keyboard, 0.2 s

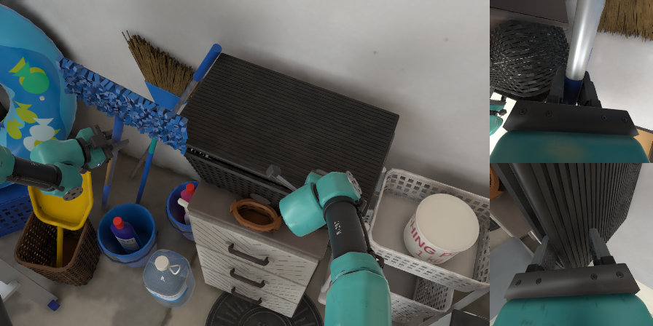R 179 971 474, 30 73 61, 32 -68 66, 56. L -328 1078 673, 73 38 57, -47 -34 82, 23. Camera 1227, 1 87 49, 100 -1 0

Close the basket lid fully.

R> f1 x1 L> x23
